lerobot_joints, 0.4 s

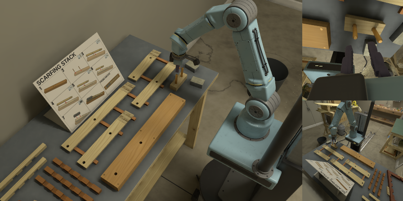R joints 7 25 3 116 -14 46 -37, 499 -36 138, 0 0 -100, 38 -92 0, 28. Torso joints 530. Base. Camera 27 914 1167, 35 -53 -77, -83 -55 0
{"j1.pos": 7.0, "j2.pos": 24.5, "j3.pos": 2.9, "j4.pos": 115.8, "j5.pos": -14.1, "j6.pos": 45.9, "j7.pos": -37.2, "grip.pos": 39, "t1.pos": 530.2, "forward.pos": 0.0, "left.pos": 0.0, "turn_left.pos": 0.0}

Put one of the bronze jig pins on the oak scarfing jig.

{"j1.pos": 6.8, "j2.pos": 26.4, "j3.pos": 2.9, "j4.pos": 116.4, "j5.pos": -13.5, "j6.pos": 43.1, "j7.pos": -36.2, "grip.pos": 39, "t1.pos": 530.2, "forward.pos": 0.0, "left.pos": 0.0, "turn_left.pos": 0.0}
